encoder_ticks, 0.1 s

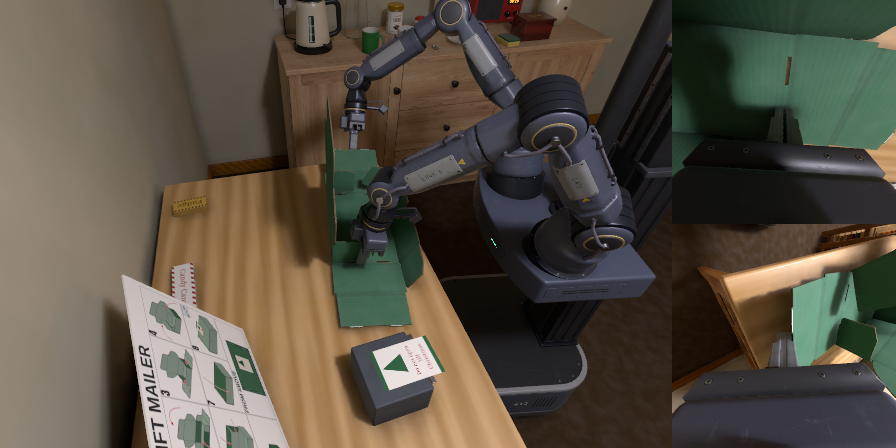R joints 31 38 10 84 12 59 -33, 518 -292 43, 11 57 -81, -9 82 57, 0. L joints -13 41 -4 96 -26 37 29, 534 127 30, 20 -6 -98, -2 100 -6, 2. Torso joints 403. Base. Camera 628 786 758, -4 -73 -68, -100 6 -1
2398,2481,2162,3001,2184,2719,1669,0,1896,2509,1997,3141,1756,2474,2383,2,403,0,0,2048

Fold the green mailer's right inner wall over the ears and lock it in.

2386,2469,2164,3005,2185,2725,1683,0,1896,2514,1999,3145,1754,2461,2380,0,403,0,0,2048
